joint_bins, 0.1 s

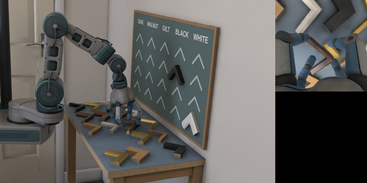R joints 41 -47 -3 131 -4 40 33, 504 -59 69, 20 7 -98, 89 -42 15, 84, tips 0 -51 157, 33 0 155, 0 53 158, -33 0 155. Torso joints 461. Base. Camera 406 -1628 641, 9 96 -27, 100 -7 5

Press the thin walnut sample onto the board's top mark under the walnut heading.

129 115 120 131 131 119 138 110 128 128 128 128 128 128 128 128 128 128 128 128 128 128 128 128
